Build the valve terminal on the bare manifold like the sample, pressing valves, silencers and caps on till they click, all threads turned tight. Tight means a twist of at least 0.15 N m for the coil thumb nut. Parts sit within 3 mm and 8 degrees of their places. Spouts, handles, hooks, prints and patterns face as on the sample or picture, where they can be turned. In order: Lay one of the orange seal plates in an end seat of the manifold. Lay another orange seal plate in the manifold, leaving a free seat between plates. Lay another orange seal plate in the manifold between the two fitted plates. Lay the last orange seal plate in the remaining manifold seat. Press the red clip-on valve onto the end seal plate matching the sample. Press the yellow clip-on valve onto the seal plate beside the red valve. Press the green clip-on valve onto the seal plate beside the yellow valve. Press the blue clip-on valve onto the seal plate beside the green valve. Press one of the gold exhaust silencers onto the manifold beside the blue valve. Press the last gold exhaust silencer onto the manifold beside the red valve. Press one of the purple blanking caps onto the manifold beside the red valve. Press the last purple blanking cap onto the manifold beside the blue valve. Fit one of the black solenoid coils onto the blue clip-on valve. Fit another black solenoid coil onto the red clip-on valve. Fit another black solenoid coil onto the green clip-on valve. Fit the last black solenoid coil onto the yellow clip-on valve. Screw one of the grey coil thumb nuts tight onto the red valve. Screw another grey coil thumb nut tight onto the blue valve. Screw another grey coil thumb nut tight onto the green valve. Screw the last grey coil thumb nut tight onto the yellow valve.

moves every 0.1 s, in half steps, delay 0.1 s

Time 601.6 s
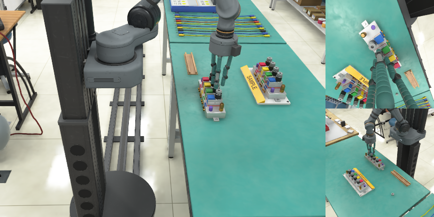C536 R556665522499600499404499471030e520547535

R500500500501388502500e502502499
R502500499501390502500
R500500500500390500500
R499500498500388500500
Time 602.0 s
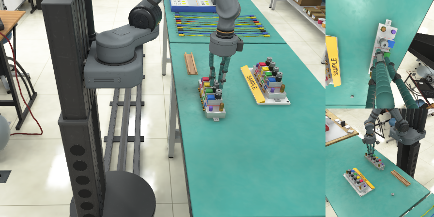C536 R556665522499600499457499410030e520546534

R499500498500388500500
R500500500501388502500
R501500502501390502500
R500500500501390502500
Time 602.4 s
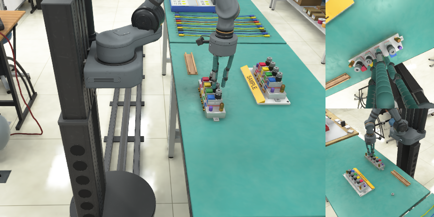C536 R556665522500600499538500407030e521545533

R500500500500390500500
R500500500500388500500
R500500500500390500500
R500500500501390502500
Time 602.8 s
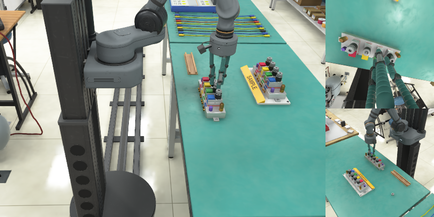C536 R556665522500600499594500465030e522544531

R502500499501390502500
R501500498501388502500
R499500498500390500500e502498493
R500500500502402499500
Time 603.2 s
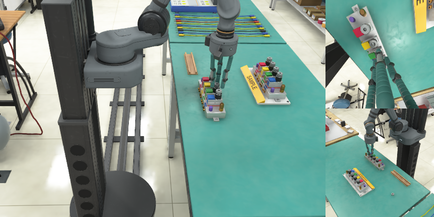C536 R556665522499600499589501545030e524543529

R499500502502444499500
hold
hold
R500500500500502500487
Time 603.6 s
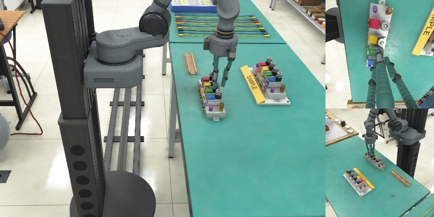C536 R556665522500600500560500580030e524543528

hold
hold
hold
hold
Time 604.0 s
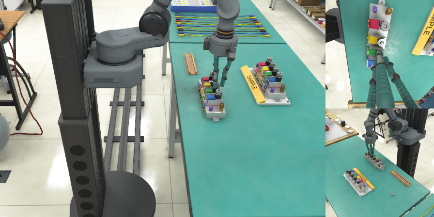C536 R556665522500600500560500580023e524543528

hold
R503500497500500500495
R503500497500530500500
R503500497498572501500
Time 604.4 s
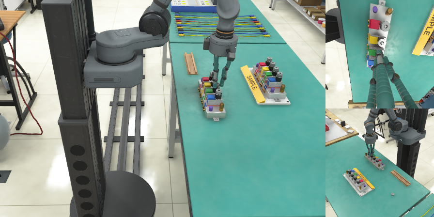C536 R556665522499600500560500580021e524543528

R501500498498598501500
R501500498500604500500
R501500498500604500500
R504500499500606500500
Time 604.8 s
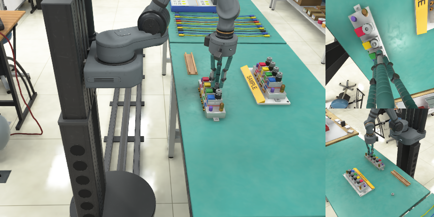C536 R556666522499600501596501529021e523543529

R504500499500606500500
R504498499500604500500
R504498499500606500500e493508512
R504498499500606500500
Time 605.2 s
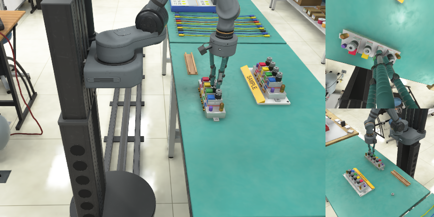C536 R556666522499600501589501454021e523544530

R504498499500604500500
R504498499500604500500
R504498499500606500500
R504498499500604500500
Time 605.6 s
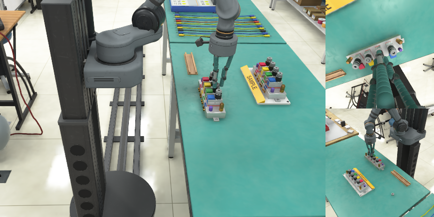C536 R556666522499600501530501405021e521545532

R504498499500604500500
R504498499499606498500
R503498497499606498500
R503498497500606500500
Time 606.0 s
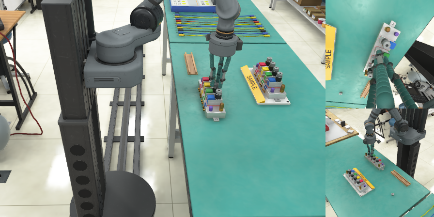C536 R556666523499600501455500411021e521546533

R503498497500604500500
R503498497499604498500
R503498497499606498500
R503498497500606500500
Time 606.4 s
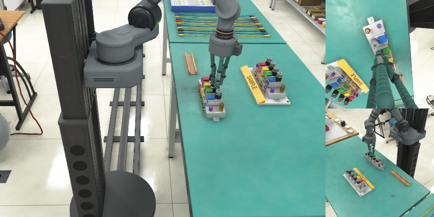C536 R556666523500600501406500467021e520547534

R501498498500604500500
R501498498498604499500
R501498498498604501500
R501498498500604500500
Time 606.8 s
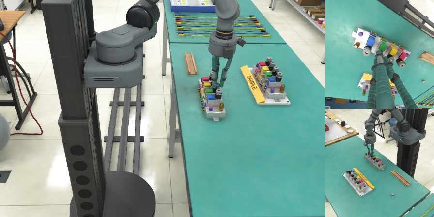C536 R556666523500600501410500543021e519547535

R501498498500604500500
R501498498498604501500
R501498498498604501500e490510509
R501498498500602500500
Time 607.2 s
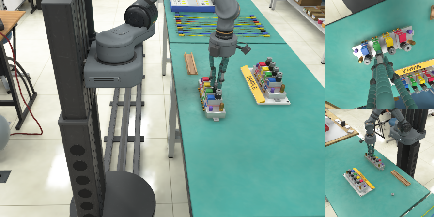C536 R556666522500600500466500594021e518548536

R499498498500574500500
R502498499500532500500
R502500499500496500500
hold
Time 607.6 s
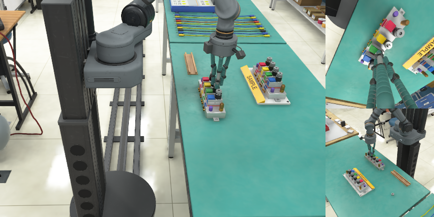C536 R556666522500600500517500599021e517549536

hold
hold
hold
R501500498500514500500
R501500498500528500500
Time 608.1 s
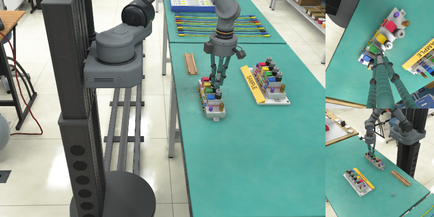C536 R556666522500600500514500599021e517549536

R500500500500524500500
hold
hold
R502500499500502500510
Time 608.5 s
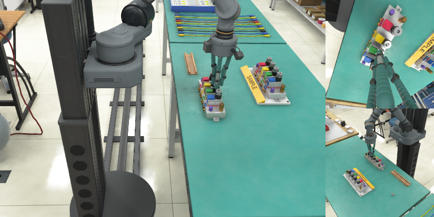C536 R556666522500600500526500597021e517550536

hold
hold
hold
hold
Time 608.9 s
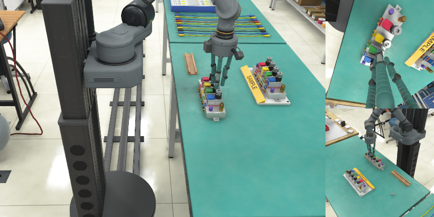C536 R556666522500600500527500596031e517550536

hold
R499480502500498500500
R500458508500494500500
R505450530500474500500
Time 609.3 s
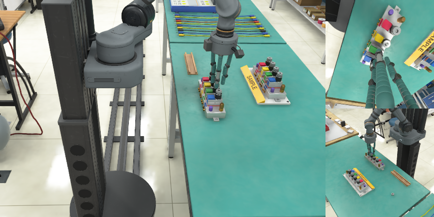C536 R556663523500600500526500597031e516549537

R513458557500450500500
R518478580500434500500
R519498590500424500500
R519510592500420500500
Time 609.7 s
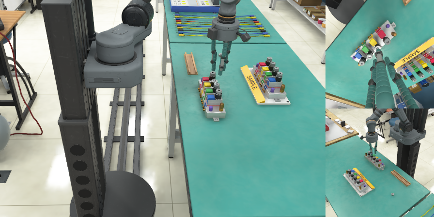C536 R559656536500600500487500599031e513546543

R522514594502420499500
R520516594502420499500
R519518592502420499500
R519520592502420499500
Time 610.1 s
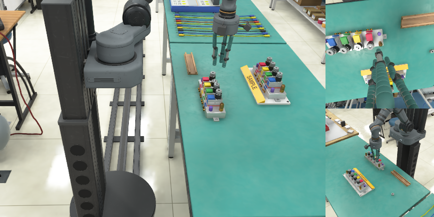C536 R563659556499600500433500574031e516548552

R520522594502420499500
R521522592502422499500
R519524592504422499500
R519524592504422499500
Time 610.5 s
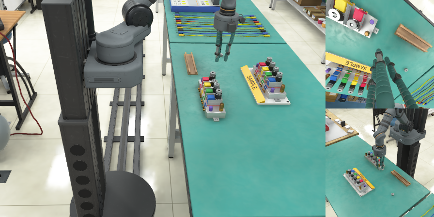C536 R567664576499600499403499523031e522553563

R521524592501422498500
R521524592501422498500
R521524592502420499500
R521526592504420499500
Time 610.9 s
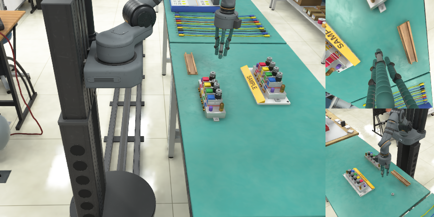C536 R572669596499600499406499465031e527561573

R521526590504422499500
R520526588502424499500
R520526586502426499500
R519526578502434499500
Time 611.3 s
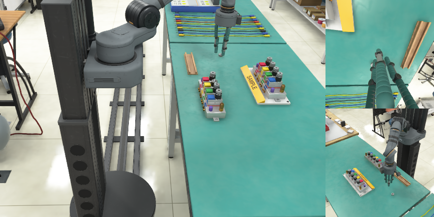C536 R576674615499600499442499418031e533573584

R518524568504444499500
R516524554504454499500
R512522540502466499500
R507522525502478499500
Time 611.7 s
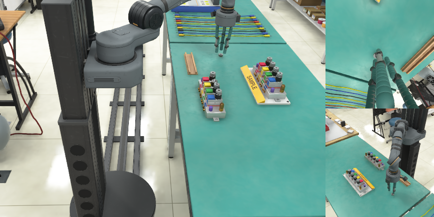C536 R579680629499600499479499402031e536588591

R504520513502488499500
hold
R502502501
hold
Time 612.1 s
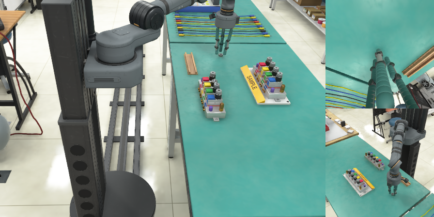C536 R579683631499600500486500401031e537596593

hold
R502508501499500498500
R504514501
R502514501
R502512499
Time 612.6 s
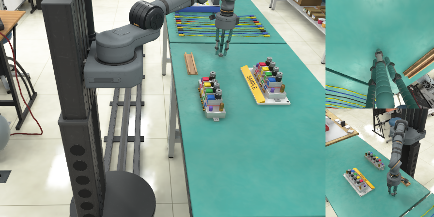C536 R580684632500600500486500401031e537597593

hold
hold
hold
R500500500500500500486
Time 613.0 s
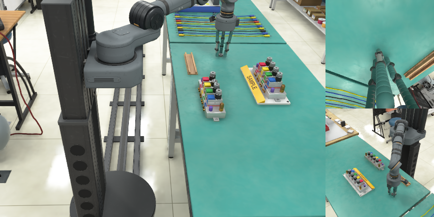C536 R580686632500600500486500401031e538598593

hold
hold
hold
hold
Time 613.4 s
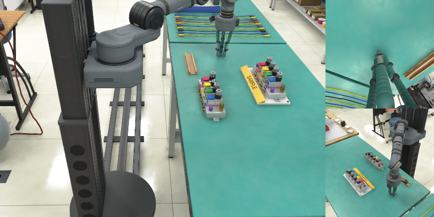C536 R580686632500600500486500401021e538598593

hold
R500500500500500500495
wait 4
R498480494500496500500
R496462487500488500500
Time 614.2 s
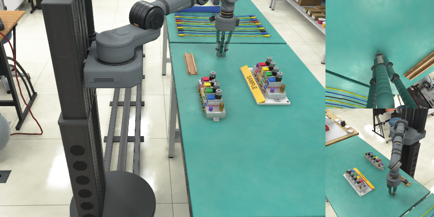C536 R580686632500600500486500401021e538598593

R491452463500466500500
R485456438498446501500
R480460420498432501500
R475468411499424502500
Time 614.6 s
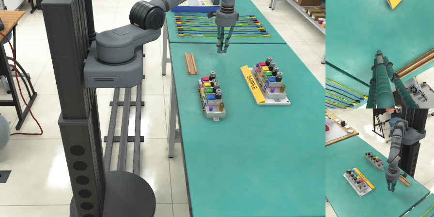C536 R578677624501600500510500401021e536582588

R474472408499420502500e486424446
R474474408497420503500
R473476410496420501500
R475478409496420501500
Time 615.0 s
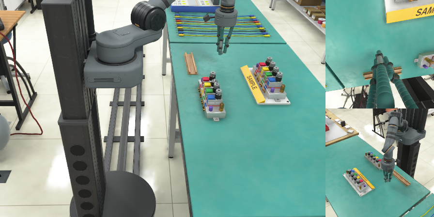C536 R574670605501600501563500423021e533564576

R476478407497420503500
R476478407497420503500
R477480409499418502500
R477480411499418502500
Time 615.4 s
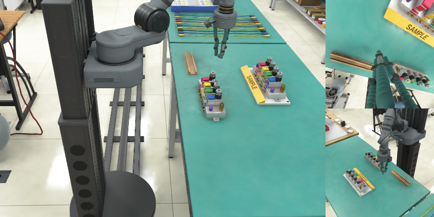C536 R569665586501600500596499473021e530552562

R477480409497418503500
R477480409497420503500
R477482409499420502500
R477484409498418501500
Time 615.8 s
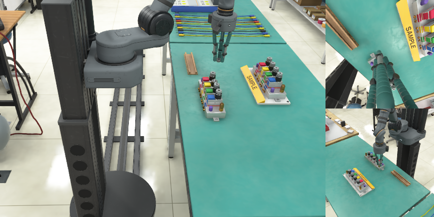C536 R564661566500600500595500532021e526545547

R477486411498420501500
R478488415499424502500
R481492424499430502500
R484498434498438501500
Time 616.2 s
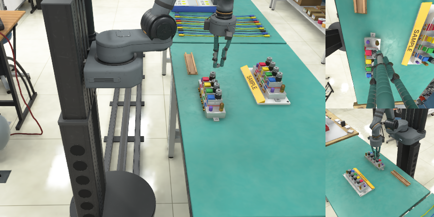C536 R559657547500600500560500580021e521541532

R486508448498452501500
R490518461498464501500
R496524478500480500500
R498524492500492500500
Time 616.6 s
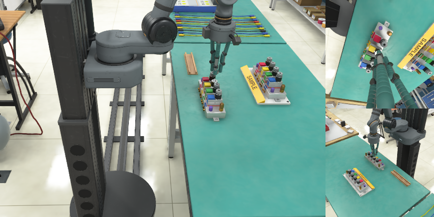C536 R556659535500600500526500596021e520540524

R499514498
hold
R500500500
hold
